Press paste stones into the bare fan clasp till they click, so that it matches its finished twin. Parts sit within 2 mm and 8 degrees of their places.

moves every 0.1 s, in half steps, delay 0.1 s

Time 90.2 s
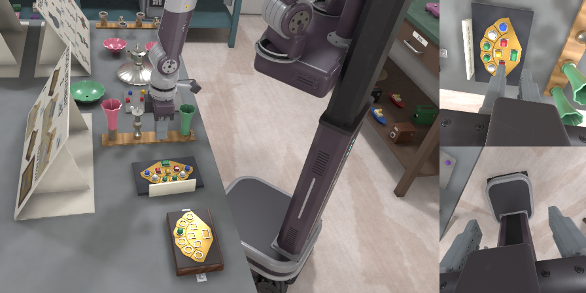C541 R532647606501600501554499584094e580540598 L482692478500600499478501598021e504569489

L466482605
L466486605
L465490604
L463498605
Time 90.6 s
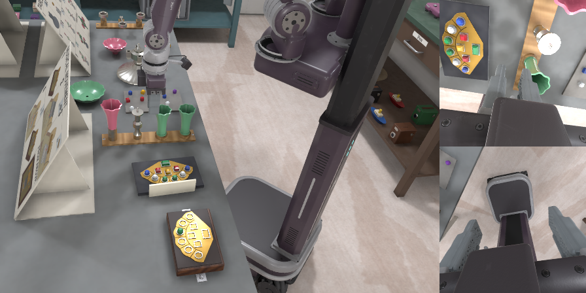C541 R532647606501600500554499584094e580540597 L475689500500600499478501598021e500567505

L465506604
L465516604
L464526602503502501500
L464534597
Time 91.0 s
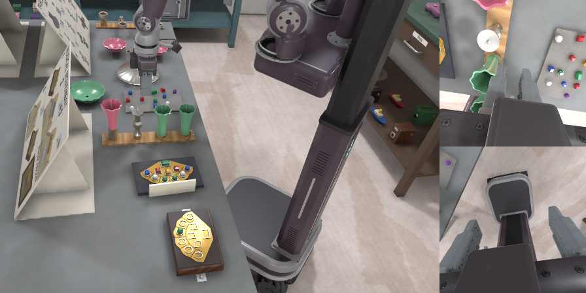C541 R532647606500600500554499584094e580540597 L467690522500600499478502598021e497570519

L465538596
L466544594
L465548592
L466552589
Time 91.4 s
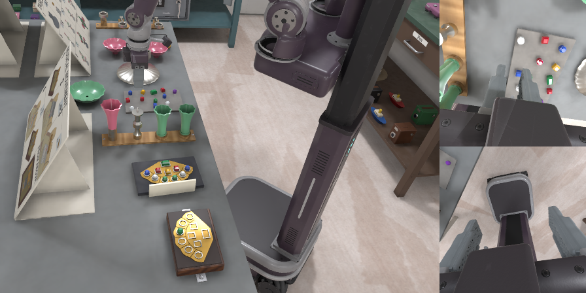C541 R532647606500600500554499584094e580539597 L459699542501600499479501598021e492581533

L467556584
L471560572
L479558553
L489550532
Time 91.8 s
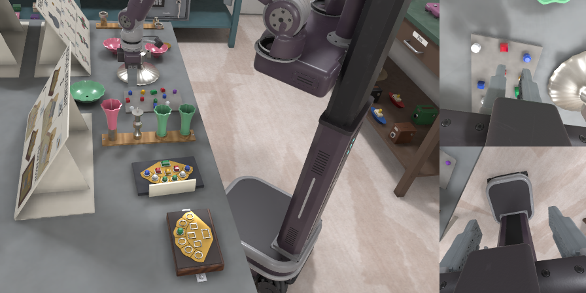C541 R532647606500600500554499584094e580539597 L452711559501600499479502598021e489597543

L497538514
L500522504
hold
L500500500
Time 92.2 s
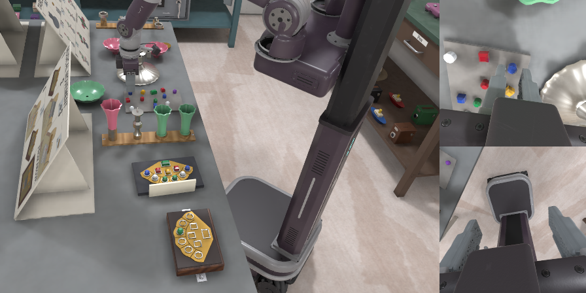C541 R533647606500600500554499584094e580539597 L450720564500600499479501598021e488607546

hold
hold
L502508499
L503516498
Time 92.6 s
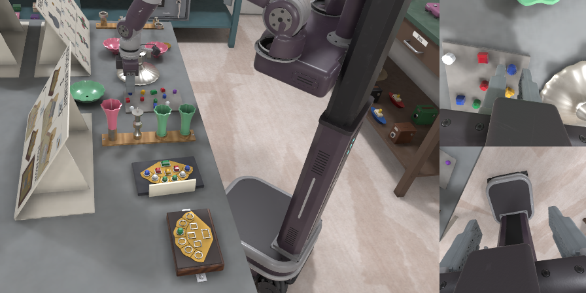C541 R533647606500600500554499584094e580539597 L450720564500600499479501598021e488607546

L503516498
L502510499
hold
L502500499
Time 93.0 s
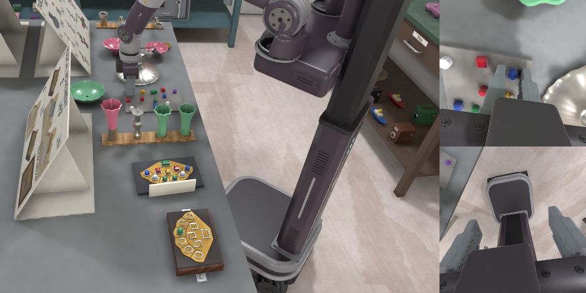C541 R532647606500600500554499584094e580539597 L450723563500600499479501598021e488610546

L503498501501500502479
hold
hold
hold
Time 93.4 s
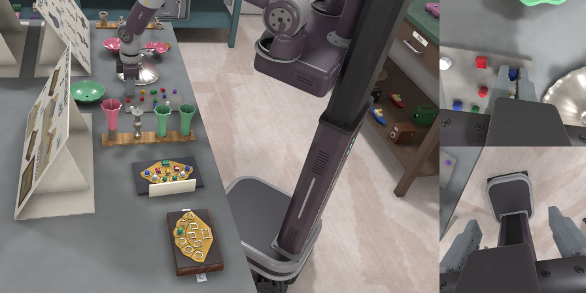C541 R533647606500600500554499584094e580539597 L450723563499600500479500598013e488610546

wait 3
L502498499
hold
hold
L503476498
L504452495
L514434480499498498500
L524426459499496498500
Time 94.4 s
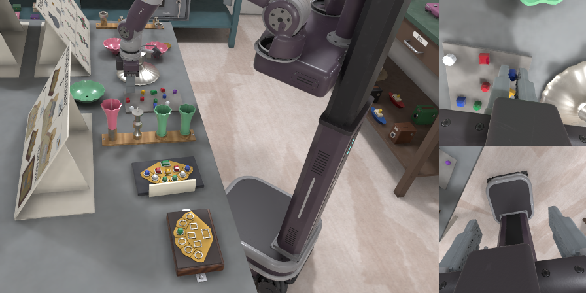C541 R532647606501600500554499584094e580539597 L450719563499600500479500598013e488605545

L534428437499492498500
L542436420499488498500
L545442413499486498500
L546446411499486498500
